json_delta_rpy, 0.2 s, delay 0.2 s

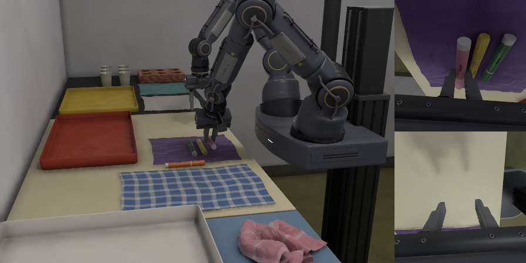R 340 -284 88, 0 0 -100, -100 3 0, 52. L 356 -44 39, -1 -50 -86, 100 -2 0, 15. Base. Camera 676 1340 528, -19 -93 -31, -98 20 0

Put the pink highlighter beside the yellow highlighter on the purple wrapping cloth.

{"left": {"position": {"x": 0.3, "y": 0.3, "z": -3.1}, "grip": 0.23}}
